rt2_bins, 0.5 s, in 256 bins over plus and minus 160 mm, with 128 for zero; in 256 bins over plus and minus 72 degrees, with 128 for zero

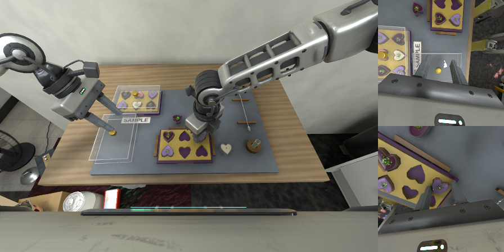R 347 -45 44, 0 0 -100, 69 -72 0, 46. L 345 218 135, -7 -42 -91, -99 16 1, 46. Base. Head 0 58. Camera 109 0 478, 53 0 -85, 0 -100 0

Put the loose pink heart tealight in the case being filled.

0 162 113 150 128 128 94 136 128 128 128 128 128 128 148 128 128 128 128 128
